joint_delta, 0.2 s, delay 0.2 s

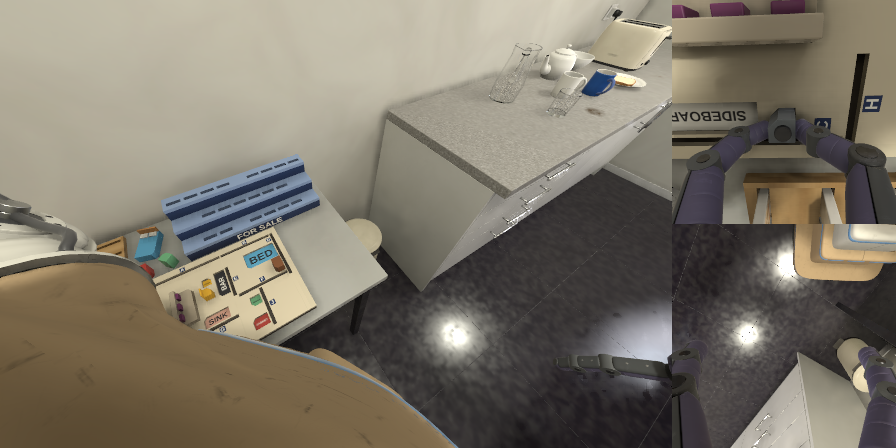R joints 127 49 -118 137 -74 17 84, 281 -302 280, 0 0 -100, 0 100 0, 126, tips 0 -74 146, 0 74 147. L joints 36 101 -133 117 8 -17 140, -19 518 34, 3 1 -100, -49 -87 -2, 15, tips 0 14 145, 0 -17 146. Torso joints 561. Base. Head 29 52. Camera 81 37 664, 54 30 -79, 48 -88 0

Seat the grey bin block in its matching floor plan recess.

R499500500500500499500500t500500500i500500500 L438500550509513498503485t500475486i500538478 B500500500 E499500
